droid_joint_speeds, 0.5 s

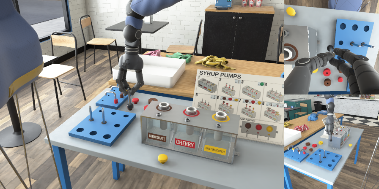R joints 90 58 -118 123 -64 -11 69, 548 -321 218, -4 7 -100, 14 99 6, 0, tips 0 -11 176, 15 14 179, -15 4 175. Torso joints 926. Base. Camera -485 -648 727, 87 23 -44, 24 -97 -2

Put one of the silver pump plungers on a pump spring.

[0.22, 0.42, 0.00, -0.02, -0.17, 0.18, -0.40, 1.00, 0.000, 0.000, 0.000, 0.000, 0.000, 0.000, 0.000, 0.000, 0.000, 0.005, 0.000, 0.000, 0.000]
